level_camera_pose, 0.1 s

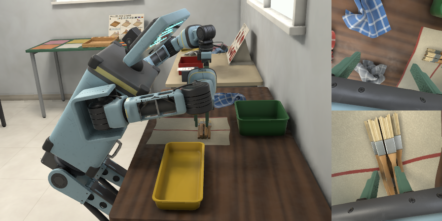R 123 611 1424, 0 100 0, 99 0 -11, 34. L 178 465 1700, 0 100 0, -12 0 -99, 110. Base. Camera 645, -2 35 93, 100 6 0
R531653606500600500599500489034 L545616675500600500488500401110 B500500500

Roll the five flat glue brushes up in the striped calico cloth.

R531652606
